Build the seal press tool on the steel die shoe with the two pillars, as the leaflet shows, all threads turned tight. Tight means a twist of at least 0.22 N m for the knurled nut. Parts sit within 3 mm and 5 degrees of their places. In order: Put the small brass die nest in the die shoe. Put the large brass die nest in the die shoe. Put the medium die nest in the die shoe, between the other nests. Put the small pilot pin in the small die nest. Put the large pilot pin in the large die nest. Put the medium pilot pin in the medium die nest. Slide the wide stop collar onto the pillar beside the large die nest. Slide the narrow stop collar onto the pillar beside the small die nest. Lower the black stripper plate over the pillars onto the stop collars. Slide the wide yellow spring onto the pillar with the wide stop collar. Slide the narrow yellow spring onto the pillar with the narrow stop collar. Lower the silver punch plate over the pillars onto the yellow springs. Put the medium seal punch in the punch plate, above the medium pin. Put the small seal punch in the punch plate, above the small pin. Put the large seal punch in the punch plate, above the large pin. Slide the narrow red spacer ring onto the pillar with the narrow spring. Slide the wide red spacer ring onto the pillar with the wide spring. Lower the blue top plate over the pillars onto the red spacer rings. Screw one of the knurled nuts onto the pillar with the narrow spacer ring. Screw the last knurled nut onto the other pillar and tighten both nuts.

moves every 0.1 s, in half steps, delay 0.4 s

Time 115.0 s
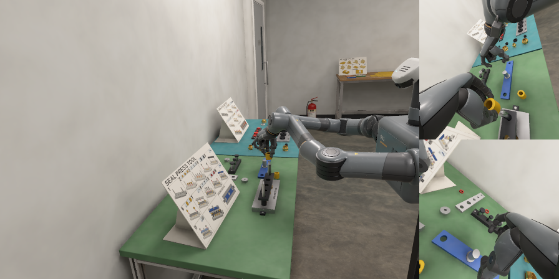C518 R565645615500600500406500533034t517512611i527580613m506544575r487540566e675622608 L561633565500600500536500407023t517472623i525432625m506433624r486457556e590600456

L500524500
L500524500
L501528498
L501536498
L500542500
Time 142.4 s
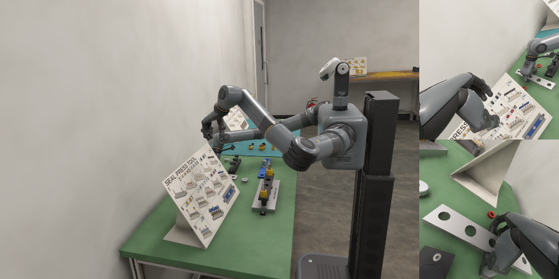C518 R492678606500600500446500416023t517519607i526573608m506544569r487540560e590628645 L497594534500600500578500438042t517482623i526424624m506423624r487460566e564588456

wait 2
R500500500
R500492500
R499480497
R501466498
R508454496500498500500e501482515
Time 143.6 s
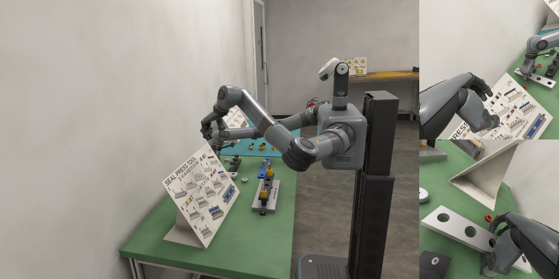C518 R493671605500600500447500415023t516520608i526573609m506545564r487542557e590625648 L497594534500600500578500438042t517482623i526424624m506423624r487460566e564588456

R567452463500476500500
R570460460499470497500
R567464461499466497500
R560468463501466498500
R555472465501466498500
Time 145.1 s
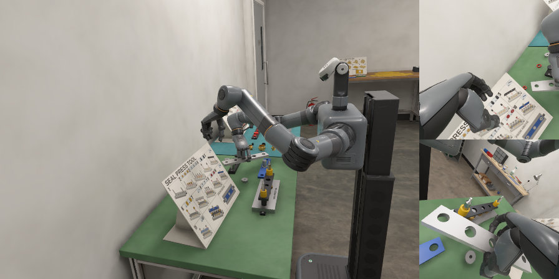C518 R536645579499600500518501402023t516520608i526573609m506545563r486543557e594623654 L497594534500600500578500438042t517482623i526424624m506423624r487460566e564588456

R546482462500466500500
R546482462501466498500
R545482460501466498500
R543482457500466500500
R541484457500466500500e478488465
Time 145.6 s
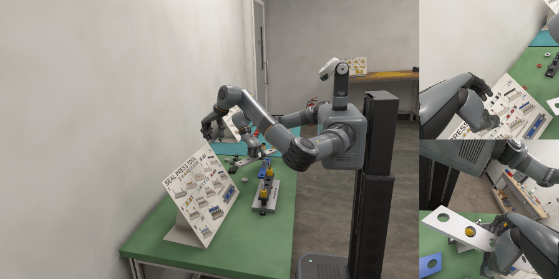C518 R549640569499600500549500413023t516520608i526573609m506545563r486543557e589622649 L497594534500600500578500438042t517482623i526424624m506423624r487460566e564588456

R541482452500466500500e473466468
R537480445500468500500e471458461 Le505494497
R524482434500470500500e469466441
R506484428498474499500e469472427
R482492439499480497500e474460437
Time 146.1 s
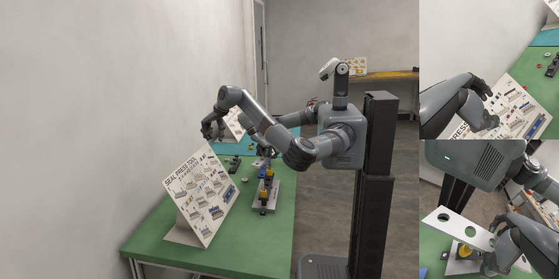C518 R560635558500600500574500433023t516520608i526573609m506545563r486543557e583618640 L497594534500600500578500438042t517482623i526424624m506423624r487460566e564588456

R459502457500486500500e481454450
R451510478499492502500t505517495e487462462
R457514490497496501500e492468479
R472516497e497484491
R487516500500500500500e499498496
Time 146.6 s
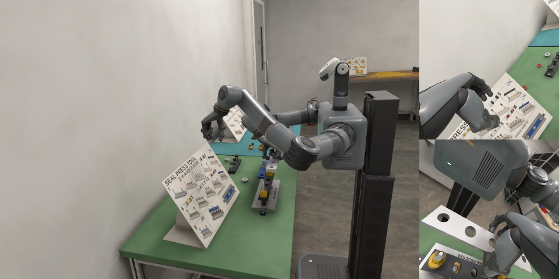C518 R561632541501600500588500453023t516520608i526573609m506545563r486543557e575607624 L497594534500600500578500438042t517482623i526424624m506423624r487460566e565587456

R497512501
R500506500
R500502500499500502500
hold
hold
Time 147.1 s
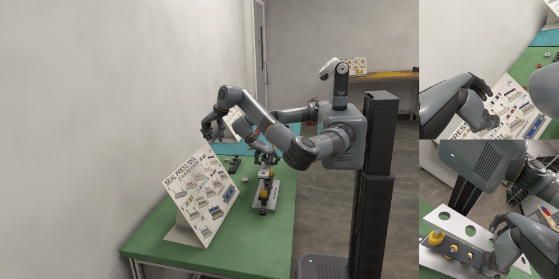C518 R553637539501600500590499455023t517520608i526573609m506545563r486543557e575604620 L497594534500600500578500438042t517482623i526424624m506423624r487460566e565587456

hold
hold
R499510502499500502500
R497520503499500504500
R499522504
R499518502
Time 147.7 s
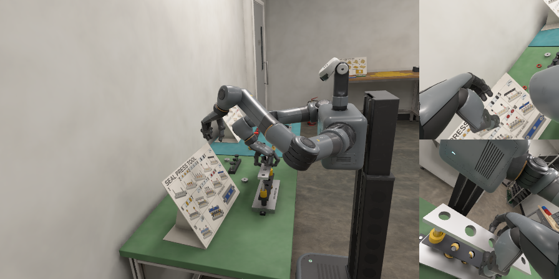C518 R553638539500600500590500455023t517520608i526573609m506545563r486543557e575604621 L497594534500600500578500438042t517482623i526424624m506423624r487460566e565587456

R500516500
R500514500
R502514501
R502514501
R502514501
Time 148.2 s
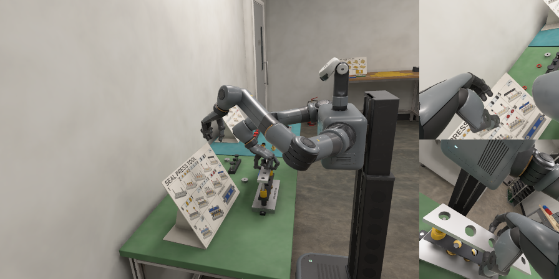C518 R552643540498600499590501456023t517520608i526573609m506545563r486543557e575607622 L497594534500600500578500438042t517482623i526424624m506423624r487460566e565587456

R500516500
R500520500
R500524500
R500524500
R500520500
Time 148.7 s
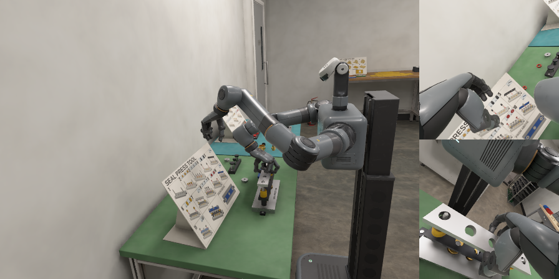C518 R553648539498600499590501455023t518520608i526573609m506545563r486543557e575609622 L497594534500600500578500438042t517482623i526424624m506423624r487460566e565587456

R500514500
R500510500
R499508502
R499508502
hold
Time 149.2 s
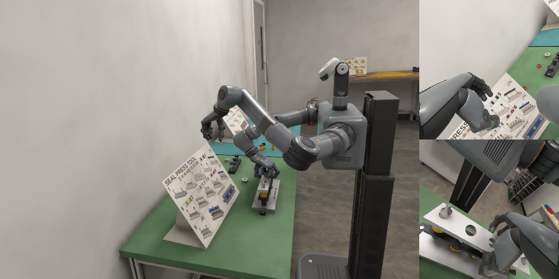C518 R553654539498600499590501456023t518520608i526573609m506545563r486543557e576612622 L497594534500600500578500438042t517482623i526424624m506423624r487460566e565587456

hold
R500498500
hold
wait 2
R500498500t502517495
hold
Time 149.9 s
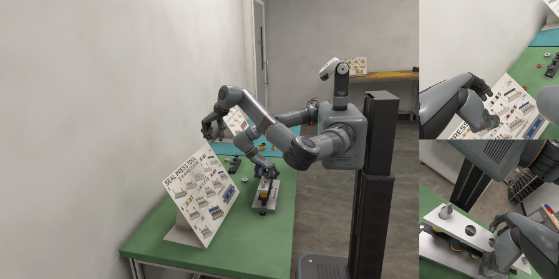C518 R553654539498600499590501456023t518520608i526573609m506545563r486543557e576612622 L497594534500600500578500438042t517482623i526424624m506423624r487460566e565587456

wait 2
Ri499484494
R500500500t501508498i500492498
Rt500499500i500499500
Ri500501500
Rt500499500i500502500
Rt500498500i500502500
Rt500497501i500503500
R502500501t500494504i500505504m500499505r500499504
Rt500496503m500498507r500499505
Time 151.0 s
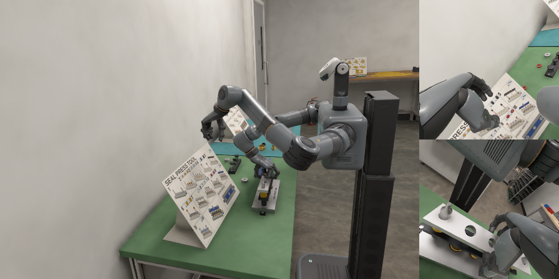C518 R553654539498600499590501455026t517518608i527576609m506545563r486543557e576612622 L497594534500600500578500438042t517482623i526424624m506423624r487460566e565587456

Ri500502502m500499508r500499505
Rm500500506r500499505
R500492500m500501504r500499505
R500480500
R499462502500506500500m500500501
R501446504500516500500m500500501
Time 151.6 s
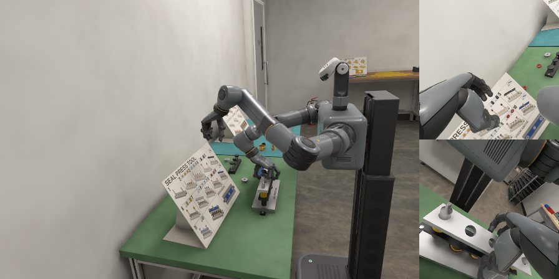C518 R553654539498600499590501456033t517512611i527581612m506543571r487541562e576612622 L497594534500600500578500438042t517482623i526424624m506423624r487460566e565587456

R498432512500526500500
R498424520500532500500
R496422532500536500500e507470549
R495424542500536500500e511464556
R492426552501536498500e517472558
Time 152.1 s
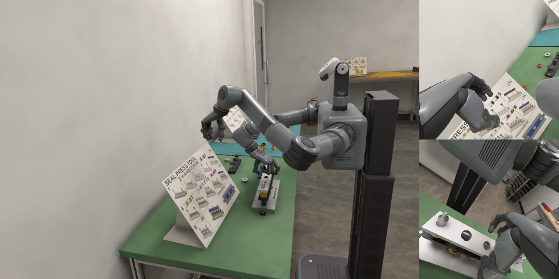C518 R553645540498600499586501448033t517512611i527581612m506544575r487540566e576608625 L497594534500600500578500438042t517482623i526424624m506423624r487460566e565587456

R490432558501538498500e522476562
R490438564500538500500
R490442568500538500500
R487446572501538498500
R488454576501536498500
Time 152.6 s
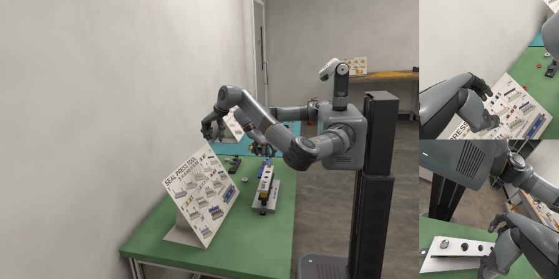C518 R551624551498600500564502423033t517512611i527581612m506544575r487540566e580600640 L497594534500600500578500438042t517482623i526424624m506423624r487460566e565587456

R487456578500536500500 L503492509m500501500
R487458578500538500500 L506482525500504500500
R486460582500538500500e550478554 L512482548500506500500
R486464582501536498500 L518490567500508500500
R485468584501538498500 L521500583499510502500
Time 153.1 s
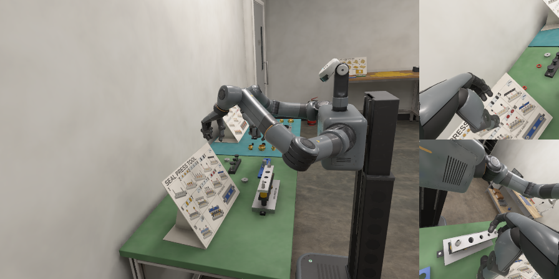C518 R547610570498600501532501405033t517512611i527581612m506544575r487540566e589596656 L497594534500600500578500438042t517482623i526424624m506423624r487460566e564588457

R485470584500538500500 L524506594499510502500
R485472585500538500500 L527510599500510500500
R487474586500536500500 L527516599500512500500
R487476586500536500500 L527520599502512501500
R487478586500538500500e547480524 L525522598502512501500
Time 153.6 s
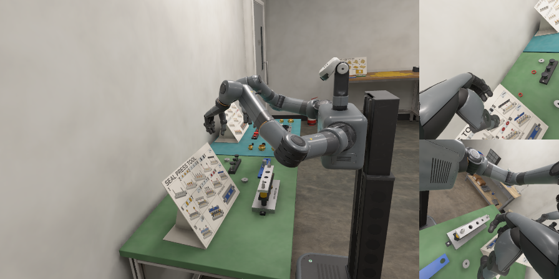C518 R544600592499600501497501400033t517512611i527581612m506544575r487540566e603591669 L501591551500600500574500432042t517482623i526424624m506424624r487460566e556587467

R485480585500538500500 L525528597500512500500e475506563
R487482586500538500500 L525530597500512500500e480502563
R486484588500538500500 L525532597502510501500e483502566
R486488588500538500500 L526538595502510501500
R484492587502538501500 L524540594502512501500
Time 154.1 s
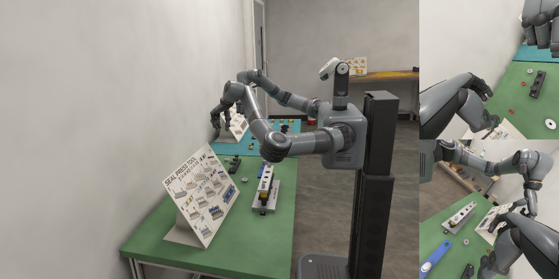C518 R540593616500600501462501407033t517512611i527581612m506544575r487540566e616587676 L508596578500600499566500425042t517482623i526424624m506424624r487460566e547589484

R484496587502536501500 L521542591502512501500
R486502582500534500500 L523548590502512501500
R490508570500530500500 L522554587502512501500
R494514551500524500500 L521560583501512503500
R496520526502516501500 L521564578501510503500
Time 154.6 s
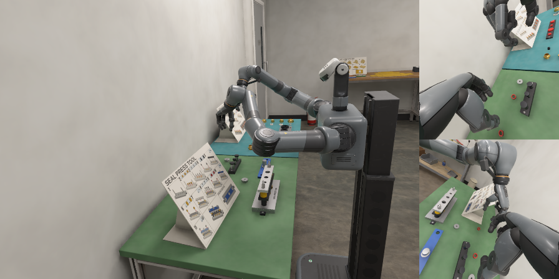C518 R536590640500600501432501427033t517512611i527581612m506544575r487540566e625585679 L515606604500600499558499418042t517482623i526424624m506424624r487460566e544592503

R499520510502508501500 L518570573500510500500
R499514504 L516576566500512500500e510524552
L514584559502512501500e512532542
R500502500 L512586548502510501500e512538533
L508586534502510501500e511538525
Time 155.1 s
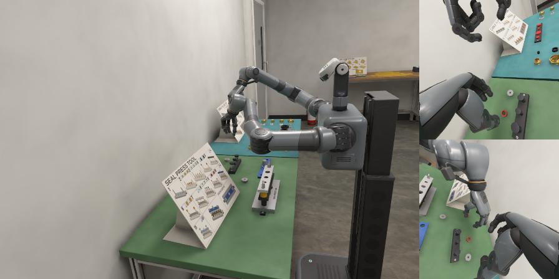C518 R534593654500600501418501443033t517512611i527581612m506544575r487540566e631586681 L521622627499600499549500413042t517482623i526424624m506424624r487460566e545598520

L504578520502508501500
L501564509502506501500
L501546503502504501500
L498528499
L500516500500502500500
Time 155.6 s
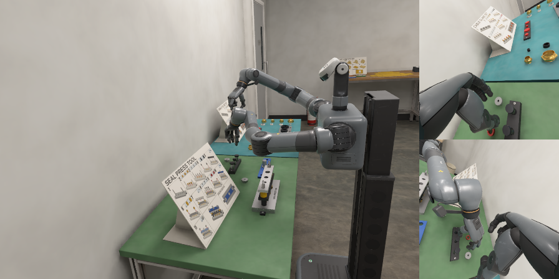C518 R533595654500600501417501444033t517512611i527581612m506544575r487540566e631585681 L524644640499600499539500408042t517482623i526424624m506424624r487460566e548606530

L500508500
L500504500
hold
hold
hold
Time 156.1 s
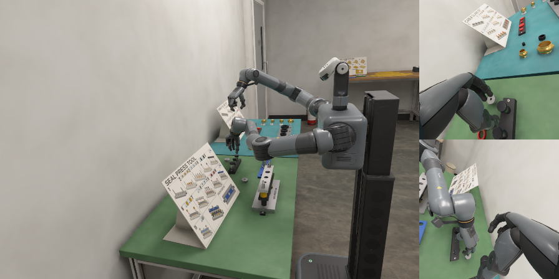C518 R533595654500600501417501444033t517512611i527581612m506544575r487540566e631585681 L524654641499600500536500407042t517482623i526424624m506424624r487460566e549610530

L513516504501498498500
L522532509
L518538510
L505532504t500498500i500502500m500502500
L500522500t500492500i499508500m500508500
